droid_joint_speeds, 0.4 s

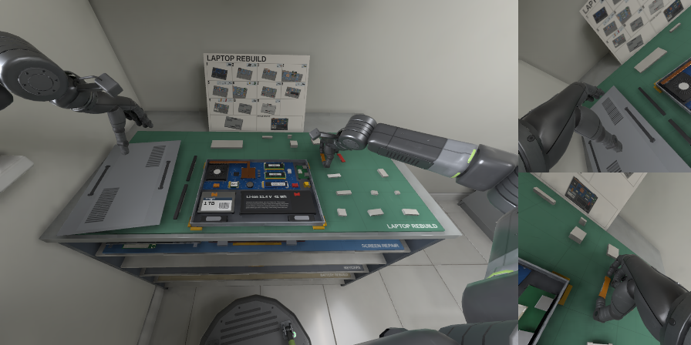R joints 95 65 -96 102 55 -62 63, 557 -360 7, 0 0 -100, 96 -26 0, 31, tips 16 15 107, 16 79 108, 6 44 74, -10 40 66, -22 39 60. L joints 120 50 -102 96 86 -63 34, 577 224 171, 0 0 -100, -97 26 0, 96, tips 15 12 123, 21 -106 124, 4 -106 125, -13 -107 122, -28 -104 102. Torso joints 217. Base. Head -11 41. Camera 133 -17 461, 65 -15 -74, -20 -98 2

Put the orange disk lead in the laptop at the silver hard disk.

[0.00, 0.00, 0.00, 0.00, 0.00, 0.00, 0.00, 0.76, 0.002, 0.014, -0.004, 0.003, -0.013, 0.000, 0.000, 0.000, 0.000, 0.000, 0.000, 0.000, 0.000, 0.000, 0.000, 0.00, 0.00, 0.00, 0.00, 0.00, 0.00, 0.00, 0.00, 0.000, 0.000, 0.000, 0.000, 0.000, 0.000, 0.000, 0.000, 0.000, 0.000, 0.000, 0.000, 0.000, 0.000, 0.000, 0.000, 0.000, 0.000, 0.000, 0.00, 0.00]
